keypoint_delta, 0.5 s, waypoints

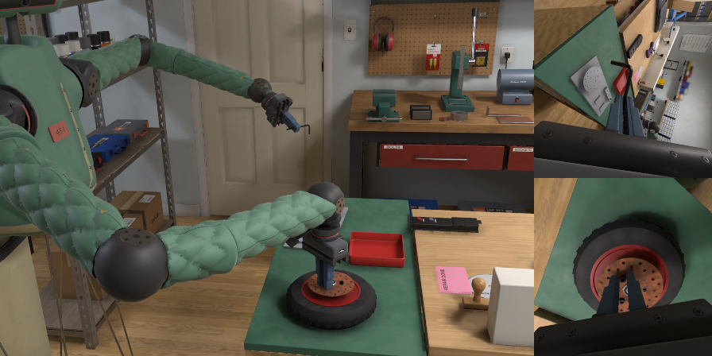R 109 727 1163, 0 100 0, -57 0 82, 14. L 78 557 1872, 58 48 -66, 25 -87 -42, 4. Base. Camera 809, -1 37 93, 100 4 0

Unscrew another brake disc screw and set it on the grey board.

R500501500492499492508499509 L500500500500504503502497499 B500500500
